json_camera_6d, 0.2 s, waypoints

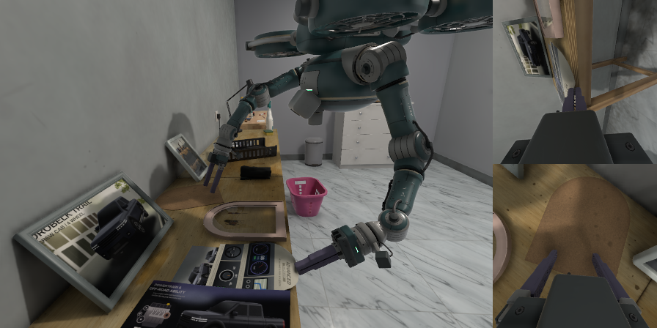R -148 90 945, -34 94 10, -48 -26 84, 70. L 126 238 542, -90 44 4, 43 86 26, 1. Camera 409, -5 -95 -32
{"right": {"position": [-0.148, 0.090, 0.945], "rotation": [-0.813, -0.237, -0.532, -0.475, -0.257, 0.842], "gripper": 0.070}, "left": {"position": [0.126, 0.238, 0.542], "rotation": [-0.080, -0.252, 0.964, 0.430, 0.864, 0.262], "gripper": 0.001}}

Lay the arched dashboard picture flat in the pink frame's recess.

{"right": {"position": [-0.149, 0.090, 0.945], "rotation": [-0.813, -0.237, -0.532, -0.475, -0.257, 0.841], "gripper": 0.070}, "left": {"position": [0.119, 0.222, 0.535], "rotation": [-0.073, -0.235, 0.969, 0.510, 0.826, 0.239], "gripper": 0.002}}
